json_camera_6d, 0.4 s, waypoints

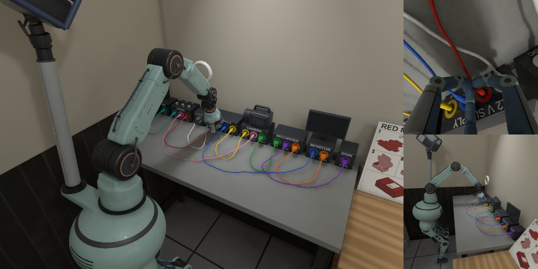R 74 -28 1421, 20 66 72, 9 -75 66, 0, tips 0 -3 131, 9 6 132, -7 3 131. Base. Camera 786, -4 -84 -54
{"arm": {"position": [0.074, -0.028, 1.421], "rotation": [-0.976, 0.063, 0.207, 0.092, -0.747, 0.659], "gripper": 0.000, "thumb": [0.000, -0.003, 0.131], "index": [0.009, 0.006, 0.132], "middle": [-0.007, 0.003, 0.131]}, "base": [0.000, 0.000, 0.000]}

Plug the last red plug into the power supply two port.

{"arm": {"position": [0.079, -0.034, 1.427], "rotation": [-0.972, 0.070, 0.224, 0.091, -0.767, 0.635], "gripper": 0.027, "thumb": [0.000, 0.020, 0.109], "index": [-0.019, -0.011, 0.098], "middle": [0.021, -0.012, 0.097]}, "base": [0.000, 0.000, 0.000]}
